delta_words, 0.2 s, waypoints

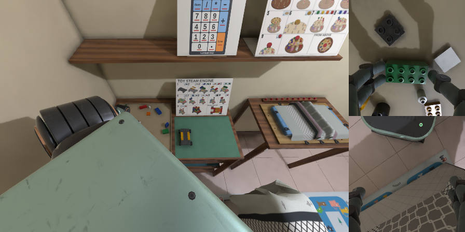R 276 998 -263, 0 100 0, 48 0 87, 126, tips 0 -75 146, 12 74 147, -12 74 147. L -316 867 467, 0 100 0, 71 0 70, 65, tips 0 42 146, 12 -40 147, -12 -40 147. Base. Head 44 56. Camera 1695, 0 83 56, 100 0 0

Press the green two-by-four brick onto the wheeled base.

R right 1 tipaway 0t500500500i500500500 L right 0 close 22t500477495i500517497m500517497 B500500499 E499500
